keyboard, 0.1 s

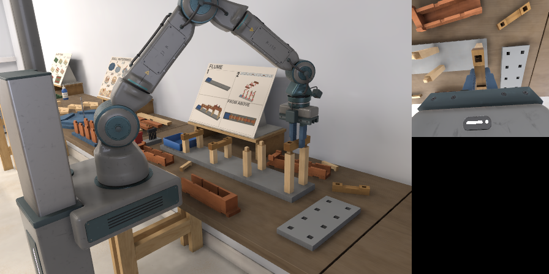R 269 370 1005, 0 100 0, 66 0 -75, 21. Base. Camera 548, -2 32 95, 100 5 0

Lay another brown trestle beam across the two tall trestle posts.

> f2 x11
